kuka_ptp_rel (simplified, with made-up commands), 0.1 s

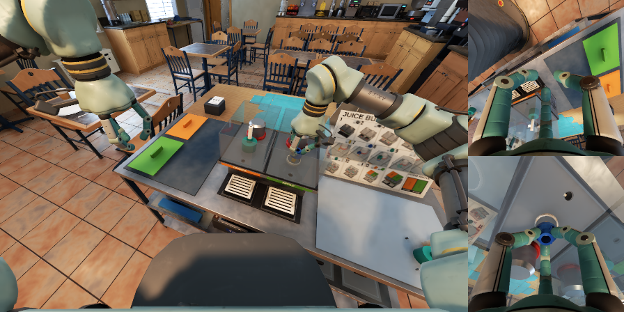R joints 90 42 -76 102 -135 130 119, 499 -222 238, 0 0 -100, 28 96 0, 19, tips 0 -18 146, 16 8 145, -15 7 145. L joints 114 51 -83 112 -117 136 83, 408 253 365, 1 0 -100, 37 93 0, 30, tips 0 23 147, 20 -11 147, -20 -12 147. Torso joints 360. Base. Camera 107 0 615, 69 0 -72, 0 -100 0

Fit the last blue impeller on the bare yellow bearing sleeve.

R: PTP_REL {A1 -0.38, A2 0.07, A3 0.07, A4 0.31, A5 -0.10, A6 -0.22, A7 0.32}
R: GRIP(4.2)
L: GRIP(29.8)
